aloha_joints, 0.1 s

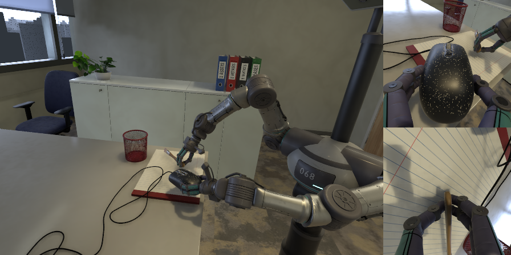R joints 146 -1 -44 116 -95 38 79, 349 -354 32, 54 -5 -84, 84 -3 54, 0, tips 0 -6 95, 8 5 96, -8 4 97. L joints 84 -14 112 35 118 49 -142, 426 -202 77, 7 -92 -37, -99 -10 6, 54, tips 0 33 96, 8 -30 97, -8 -33 97. Torso joints 401. Camera 776 201 469, -59 -71 -38, -78 62 6
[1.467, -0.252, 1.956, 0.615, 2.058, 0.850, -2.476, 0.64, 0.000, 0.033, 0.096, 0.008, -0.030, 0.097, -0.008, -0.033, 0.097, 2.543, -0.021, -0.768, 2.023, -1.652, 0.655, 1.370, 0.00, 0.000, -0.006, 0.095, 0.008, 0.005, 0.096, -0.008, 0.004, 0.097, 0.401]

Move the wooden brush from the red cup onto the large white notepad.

[1.467, -0.250, 1.956, 0.619, 2.058, 0.849, -2.475, 0.47, 0.000, 0.010, 0.092, 0.008, -0.012, 0.094, -0.008, -0.010, 0.094, 2.530, -0.003, -0.753, 2.031, -1.610, 0.639, 1.325, 0.00, 0.000, 0.005, 0.090, 0.008, -0.004, 0.092, -0.008, -0.006, 0.092, 0.401]
